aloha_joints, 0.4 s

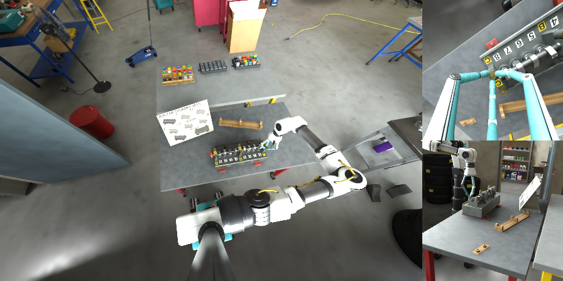R joints 47 95 -56 101 -89 80 161, 375 -519 183, 0 0 -100, 90 43 0, 15, tips 0 -14 200, 11 7 199, -13 7 200. Torso joints 431. Base. Camera 42 -27 1136, 45 -10 -89, -23 -97 -1
[0.813, 1.657, -0.972, 1.758, -1.547, 1.397, 2.815, 0.08, 0.000, -0.014, 0.200, 0.011, 0.007, 0.199, -0.013, 0.007, 0.200, 0.431, 0.000, 0.000, 0.000]

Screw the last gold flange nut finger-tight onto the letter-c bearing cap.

[0.802, 1.655, -0.961, 1.755, -1.547, 1.400, 2.217, 0.12, 0.000, -0.017, 0.200, 0.015, 0.008, 0.199, -0.015, 0.008, 0.199, 0.431, 0.000, 0.000, 0.000]
